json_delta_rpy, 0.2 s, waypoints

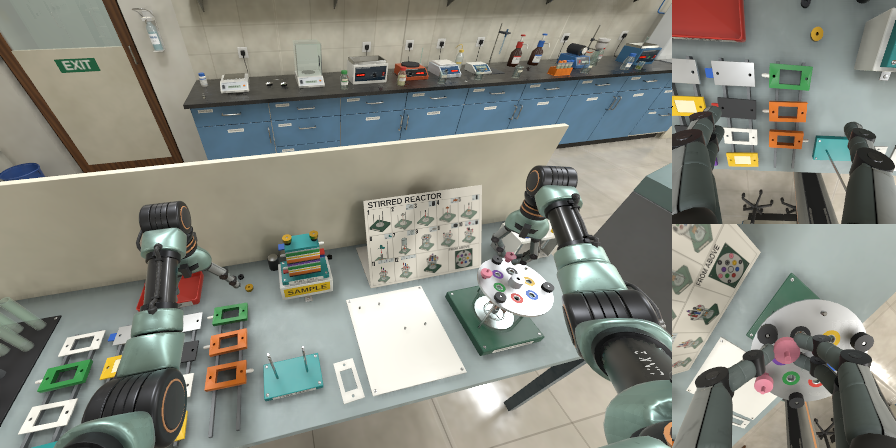R 522 -591 222, -4 -2 -100, -75 -66 4, 17, tips 0 -17 144, 12 18 146, -12 16 146. L 603 217 202, 0 0 -100, 0 -100 0, 126, tips 0 75 145, 12 -74 147, -12 -74 147. Base. Head -12 42. Camera 136 -20 795, 72 -16 -67, -21 -98 0

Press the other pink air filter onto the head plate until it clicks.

{"right": {"position": {"x": -16.1, "y": -44.7, "z": -4.7}, "rotation": {"roll": 0.0, "pitch": -0.4, "yaw": -5.0}, "grip": 0.02, "thumb": {"thumb_x": 0.0, "thumb_y": 30.1, "thumb_z": -17.0}, "index": {"index_x": 0.0, "index_y": -27.9, "index_z": -13.0}, "middle": {"middle_x": 0.0, "middle_y": -24.9, "middle_z": -11.9}}, "left": {"position": {"x": 0.3, "y": 0.0, "z": -0.1}}, "base": {"forward": 0.0, "left": 0.1, "turn_left": 0.0}}
